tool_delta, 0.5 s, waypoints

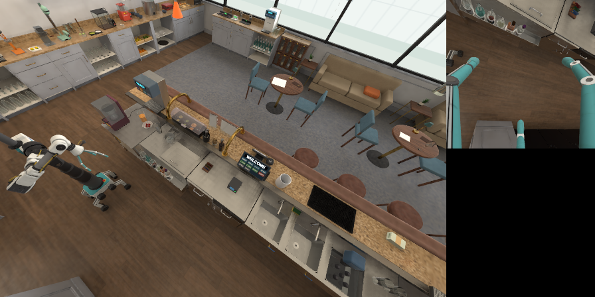R -991 1253 613, 35 93 -2, 66 -26 -71, 175, tips 0 -96 200, 83 48 200, -83 48 200. Base. Camera 1662, 8 84 54, 100 -9 0

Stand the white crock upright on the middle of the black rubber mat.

R500499499500500500500m500500500 B502476505
